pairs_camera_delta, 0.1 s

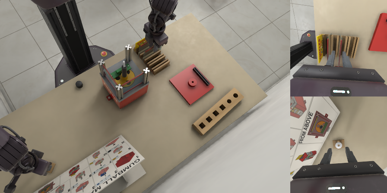R -392 263 853, -7 35 93, -95 -32 5, 44. L 38 -232 1040, -7 35 93, 60 76 -25, 23. Base. Camera 1783, 7 -35 -93

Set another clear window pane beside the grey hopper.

R: position x=+0 y=+0 z=+0 | L: position x=+0 y=+0 z=+0 rotation rx=+0.1 ry=+0.0 rz=+0.0 grip=-23 | base forward=+0 left=+0 turn_left=+0.0
